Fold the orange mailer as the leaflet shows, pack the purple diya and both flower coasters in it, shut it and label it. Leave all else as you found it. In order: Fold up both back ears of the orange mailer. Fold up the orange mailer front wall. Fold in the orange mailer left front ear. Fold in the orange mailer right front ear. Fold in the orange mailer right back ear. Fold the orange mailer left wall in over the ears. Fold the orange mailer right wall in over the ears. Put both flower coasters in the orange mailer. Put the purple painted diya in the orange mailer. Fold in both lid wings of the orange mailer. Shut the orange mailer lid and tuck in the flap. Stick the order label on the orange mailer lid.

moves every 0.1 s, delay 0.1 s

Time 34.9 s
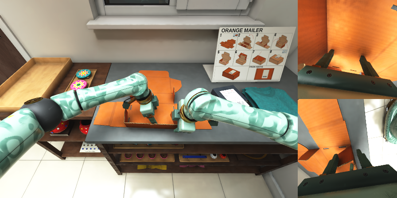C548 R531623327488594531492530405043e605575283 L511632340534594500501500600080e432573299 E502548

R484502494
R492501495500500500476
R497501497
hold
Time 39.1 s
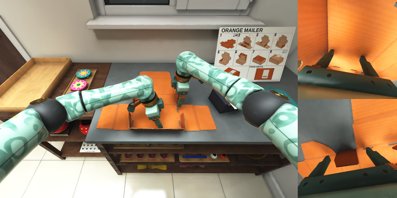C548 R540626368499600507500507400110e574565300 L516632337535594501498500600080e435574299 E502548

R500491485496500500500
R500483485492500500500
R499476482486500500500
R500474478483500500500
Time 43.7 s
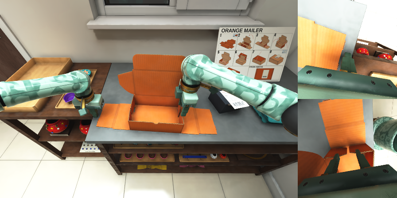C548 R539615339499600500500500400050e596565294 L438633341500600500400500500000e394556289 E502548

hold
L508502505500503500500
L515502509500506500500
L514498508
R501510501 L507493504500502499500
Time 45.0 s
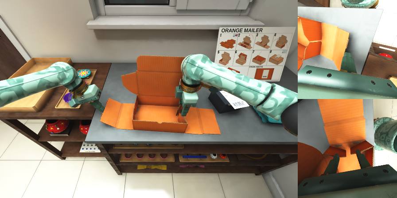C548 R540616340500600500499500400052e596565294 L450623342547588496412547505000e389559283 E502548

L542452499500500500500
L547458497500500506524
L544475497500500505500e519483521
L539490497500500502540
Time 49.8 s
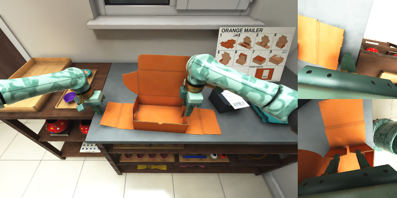C548 R544615339499600499500499400050e599565292 L443632344516599499401516507000e395555289 E502548

L509501500
L517501499500500498500
L517496498499500490500
L512488499498500480500
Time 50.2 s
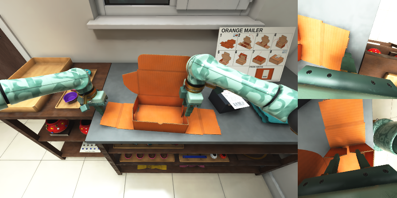C548 R544615339499600499500499400050e599565292 L447632344518598499402518507000e396556290 E502548

L515484500498500472500
L518483500498500470500
L521483499498500476500
L522480499499499485500
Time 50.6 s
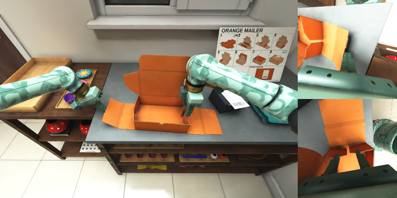C548 R544615339500600500500500400050e599565292 L453626343553585496415553506000e391560284 E502548

L525471499500500495500e500489504
L525466499500500502500e503480509
L517476500
L507490501
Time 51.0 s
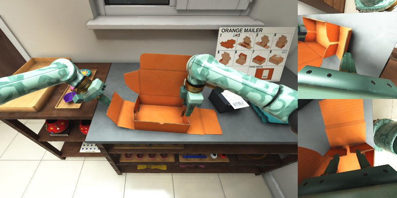C548 R544615339500600500500500400052e599565292 L462614343558582496419558506000e391557285 E502548

R500511499 L501499501500500500500
hold
hold
L524484501500501504500
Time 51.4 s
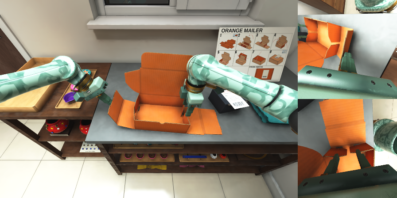C548 R544615339500600501499501400052e599565292 L463613343557582496418557506000e391555286 E502548

L545470501500501507524
L551473500
L543489498500500502540
L537504497500500500526
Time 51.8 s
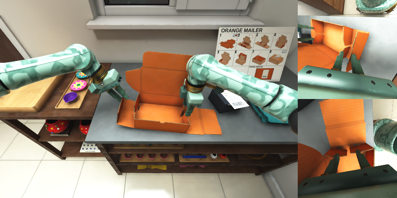C548 R544615339500600501499501400051e599565292 L478604343551586496414551507039e398550293 E502548

L535513497500500500521
L528522498
L521527499
L516526499501500502500
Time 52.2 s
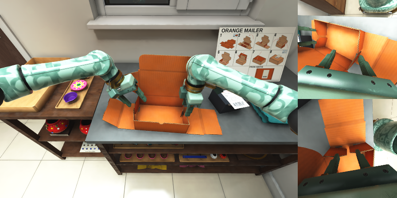C548 R544616339499600500500500400050e599565292 L493612342551586496414551507070e409555298 E502548

L514521499501500506500e518501508
L506521500501500513500
L498521501502500518486
L493520502506499520500
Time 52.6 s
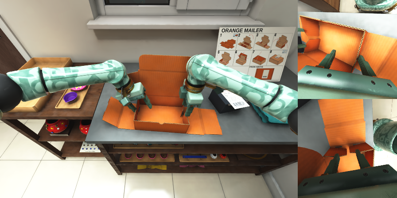C548 R544615339499600500500500400050e599565292 L495620341539592497408539507070e415554301 E502548

L492517503511498521481
L493512507518497520500
L494507511525497516500
L495503514529498510500
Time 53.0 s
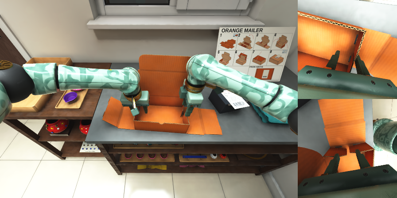C548 R544615339499600500500500400050e599565292 L492627343511598517401509508046e424549305 E502548

L497501514527499505460
L499500510518499501460
L501500504507500500483
hold
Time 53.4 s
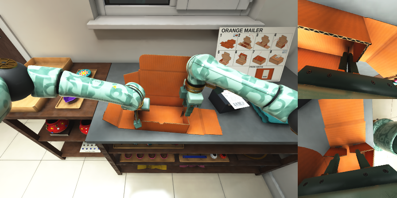C548 R544615339499600500500500400050e599565292 L490627348503588547400499507003e425548305 E502548

L504500500
hold
hold
L504500500500501499528
hold
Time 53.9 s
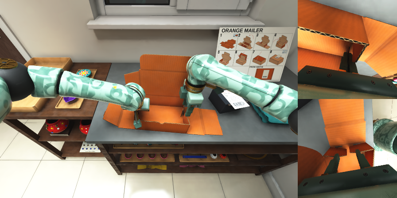C548 R544615339500600500500500400050e599565292 L491627348503588547400499507013e426548305 E502548

L502500500
hold
R501509500500500499508 L499493497
R498509501501500499500 L499481492
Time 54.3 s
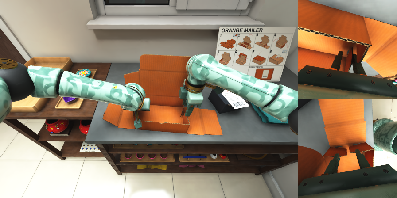C548 R544615339499600500500500400050e599565292 L491627348504588547400500508030e425549305 E502548

R498510501 L498466488
L498455486e489466498
R500510500 L487457490495501499485
L468470499486501496500
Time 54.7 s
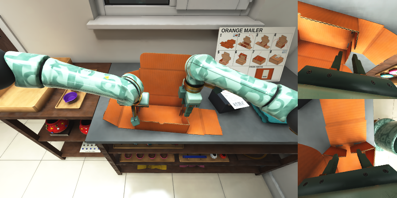C548 R543615340500600501500501400057e598565293 L490612342504588547400500509028e421540305 E502548

L453484505479501493484
L448491507477501492500
L449498507479502489500
L451506507483503484500
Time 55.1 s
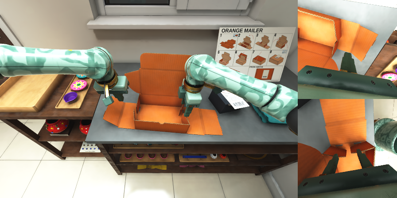C548 R543615340500600501500501400057e598565293 L471605343515597520401513509000e404535297 E502548

L452514506486503481500
L453521506488503480500
L464530504490503479500
L480541502493502478500
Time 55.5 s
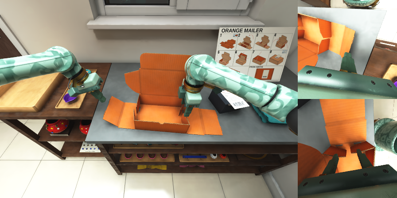C548 R543615340500600501500501400057e598565293 L451611345542591500410542508000e390544287 E502548

L496545501497501480500
L509541499499501484500
L513528499500500490500
L509513499
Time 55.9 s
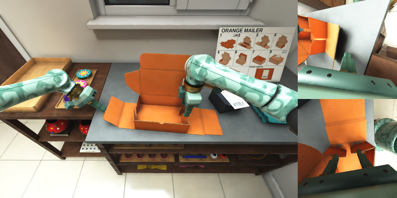C548 R543615340500600501500501400057e598565293 L450628345565576494425565507000e391560284 E502548

L502503500500500499500
hold
hold
L501500501
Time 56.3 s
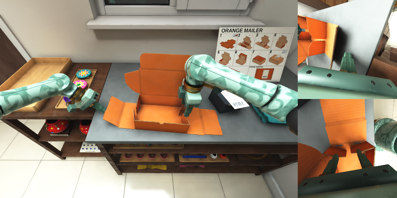C548 R543615340500600501500501400057e598565293 L451630345567574494426567507000e392563284 E502548

R502509499498500500507 L511500500500500497500
R501509497497500500500 L527501499499500492500
R502510496496500500500 L535497497498500489500e509517500
L531488498499500489500e505516497
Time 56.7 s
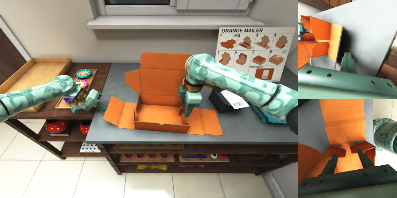C548 R543615339499600500500500400062e598565293 L458630345572569494431572506000e394565285 E502548

L522483498499500490530e502512496
L517485499499500492500e503511496
L521489498499500494540e505510498
L531494497500500497524e508506503
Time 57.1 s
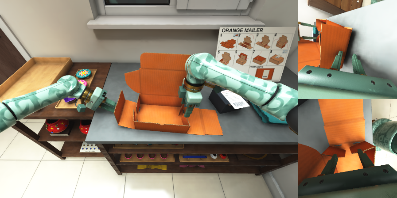C548 R543615339499600498500498400062e598565293 L467624344580559493441581505041e396571284 E502548

L536492497500500501514
L532486497500500504500
L530482497501500509504
L532482497502500515500
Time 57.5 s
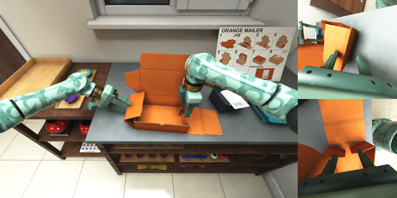C548 R543615339499600498500498400062e598565293 L480619343579561493440580505060e399571286 E502548

R502510500501500499495 L534485498502500520510
R502511501502500499500 L531492498502500524500
R502511502502500499500 L521497499502500521500
L509499500501500511500
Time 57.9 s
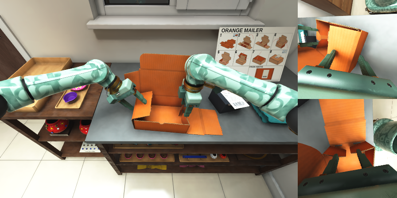C548 R542615339500600500500500400056e598565293 L493614342558582495419558507070e406559295 E502548

hold
hold
hold
hold
hold
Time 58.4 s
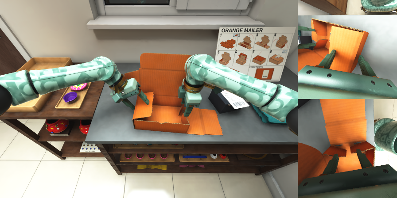C548 R543615340500600501500501400056e598565293 L494614342553585496416553507070e410556298 E502548

L504507499500500504503
L506515498501500509497
L502520499501500515496
L496523500502500519485
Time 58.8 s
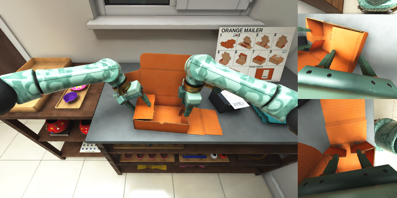C548 R543615340500600501500501400056e598565293 L495618341546589496411546508067e412556300 E502548

L493520502506499521500
L492517504510498521479
L493513507518497519500e517483507
L494509511525497516500e514485506
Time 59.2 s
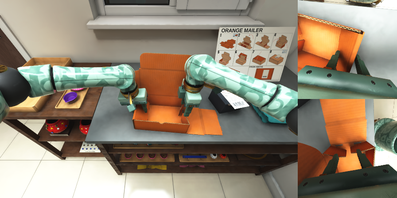C548 R542615340500600501500501400056e598565293 L492625342518598508402517508046e421552304 E502548

L495504514529498511500
L496502515527499505460
L498500510517500501460
L497501506507500501475
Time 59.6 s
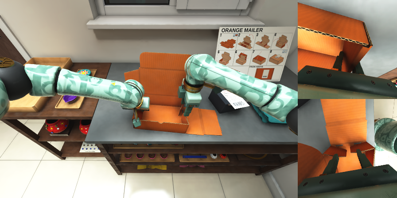C548 R542615340500600502500502400056e598565293 L490626347505590544400501509023e424548305 E502548

hold
hold
hold
hold
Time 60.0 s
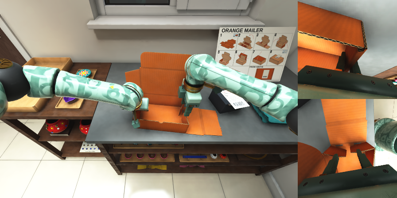C548 R543615340500600502500502400056e598565293 L490626348505588547400501509012e423548305 E502548

hold
hold
L502508501499499500497
L502514501
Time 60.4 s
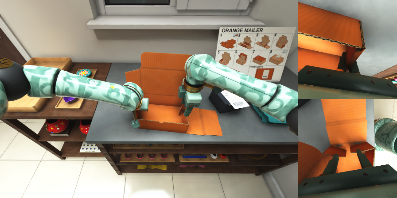C548 R543615340500600502500502400056e598565293 L490626348504588547400499510009e424548305 E502548

L502518501
L502521501499499500508
L502519501
hold
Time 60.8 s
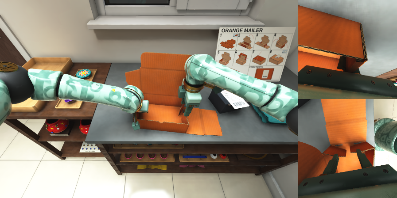C548 R543615340500600501500501400056e598565293 L490630348504588547400499510010e424550305 E502548

hold
L502510501
L502512501
L502513501
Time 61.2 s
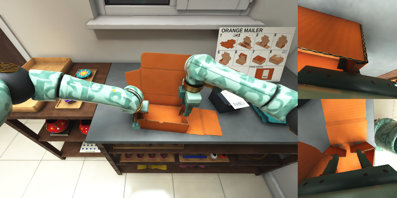C548 R543615340500600501500501400056e598565293 L490630348504588546400499510010e425551305 E502548

L502514501
L502515502
L502515502501499499500
hold
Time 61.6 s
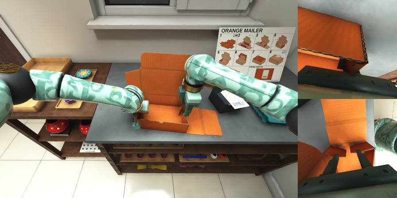C548 R543615340500600501500501400056e598565293 L490631348504589546400499509010e425551305 E502548

R502507500 L502513502
R502494500 L502507502
R500481500 L500500502
R487481502500499500500 L488499501502497500500
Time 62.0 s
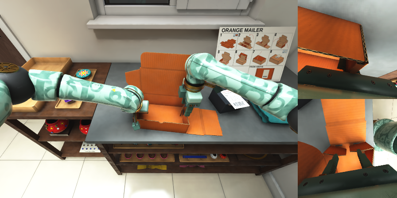C548 R543613339500600501500501400057e598564293 L490630347504589545400500509010e424551304 E502548

R473491503500497500500 L473499499502496500500e479496494
R466498504500496500500 L464501496501496500500e473495491
R465500505501496500500e470504510 L463501496500496500500
R466500504501496500500 L464501496500496500500
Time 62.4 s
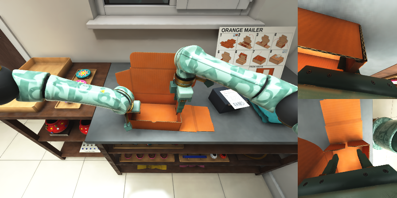C548 R532609341500600501504501400057e591561297 L479630346502588547400500504010e417549302 E502548

R472500502500498500484 L466501497500496500500
R501497499500513500500 L478501498501497500500
R532496494500528500469
R551495492500537501500
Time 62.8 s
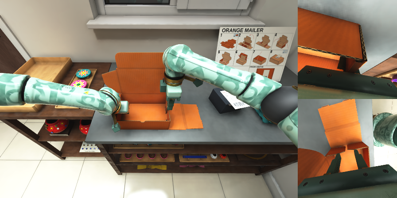C548 R527609341501600501494501400028e584561299 L468630345500588547400500499009e408548298 E502548

R552496492499538501490
R545499495499538500500
R539503498499538500494
R534505501499538500500
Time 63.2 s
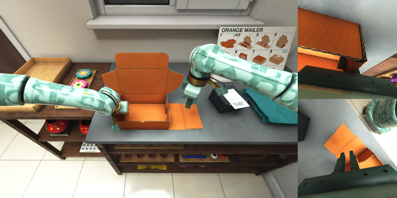C548 R547608339500600500443500418008e601557293 L468630345499588547400500499009e407548298 E502548

R532507502500538500493
R529509503500538499500
R528512502500537499500
R527522501500537500500e512509488
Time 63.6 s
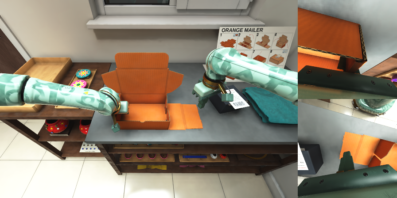C548 R560611340500600500408500461000e610555288 L467630345499588547400500499009e407548298 E502548

R525533499500535500500
R516538498500523500500
R507538499500509500500
R501530499
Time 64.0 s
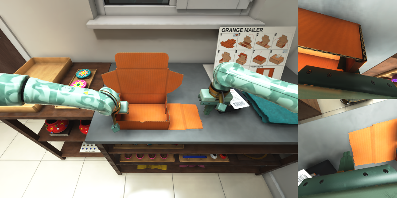C548 R568625340500600500400500502000e613560284 L467630345499589546400500499009e407548298 E502548

R500520499
R500513500
R500509500
hold
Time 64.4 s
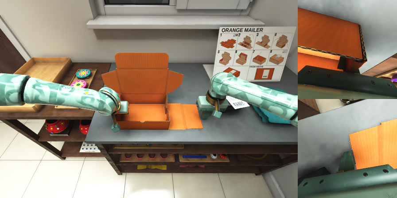C548 R569633340500600500400500502000e612565283 L468630345499588547400500499009e407548298 E502548

hold
R494503506500499500500 L500501501500500500490
R490502512500497500500
R490498511 L500501501
